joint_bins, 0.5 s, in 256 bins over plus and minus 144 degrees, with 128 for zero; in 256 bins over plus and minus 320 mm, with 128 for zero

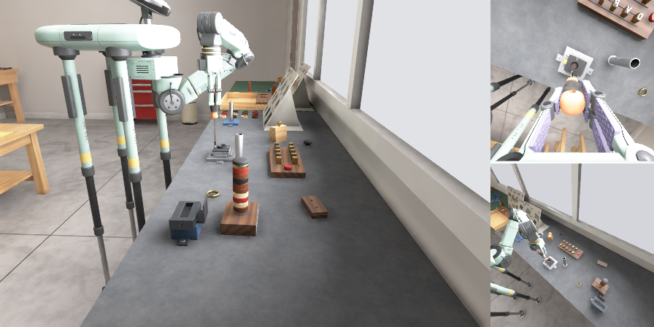R joints -35 117 55 117 -131 -104 50, 488 -190 217, 0 0 -100, 57 -82 0, 31. Torso joints 600. Base. Camera 877 -1285 417, -22 91 -36, 97 24 0

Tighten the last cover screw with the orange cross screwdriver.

128 128 128 128 128 128 75 46 128 128 128 128
